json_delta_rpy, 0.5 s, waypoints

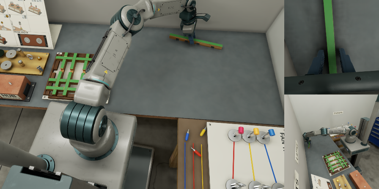R 696 -319 874, -4 -31 -95, -99 11 1, 31. Base. Camera -123 -218 1762, 45 10 -89, 19 -98 -2

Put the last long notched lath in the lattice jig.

{"arm": {"position": {"x": -0.1, "y": -1.5, "z": -6.4}, "rotation": {"roll": -0.1, "pitch": -0.6, "yaw": -0.5}}, "base": {"forward": -0.2, "left": 0.0, "turn_left": 0.0}}
